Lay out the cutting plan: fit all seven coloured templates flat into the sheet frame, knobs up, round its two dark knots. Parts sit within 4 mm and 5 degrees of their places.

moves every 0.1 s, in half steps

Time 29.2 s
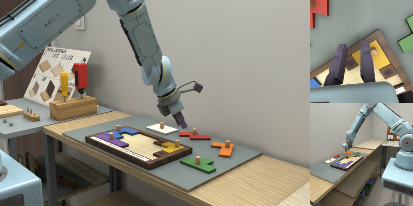C513 R527577513544588519539500408023e471471459

R548496596504464493500e548556499
R545504600504464493500e550568504
R544512595504464493500
R539520584503468495500
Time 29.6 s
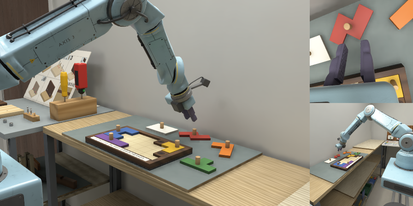C513 R536578531542585531560500420023e482485459

R530530563505476497500
R519534540503486497500
R508530518500492498500
R501520506
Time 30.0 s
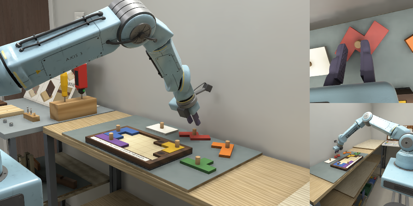C513 R540585541539584537569500428023e488497462

hold
hold
hold
hold
R500512502
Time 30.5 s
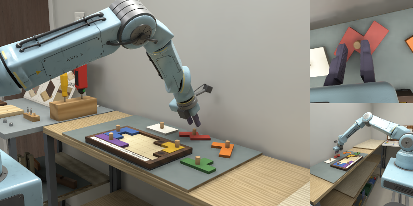C513 R541585541539584537569500428023e488498462

R500524502
R500530502
R500530502
R500522502
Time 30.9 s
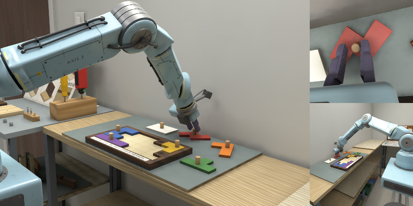C513 R540591541539584537569500428023e488501464

R500514502
R500506500
R500504500502500500500
hold
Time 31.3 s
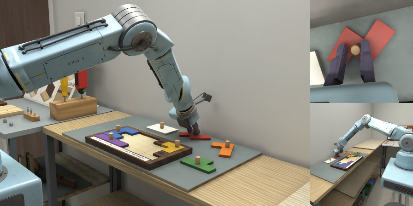C513 R540593542539584538569500428023e488502464

hold
R500500500500500500488
hold
hold
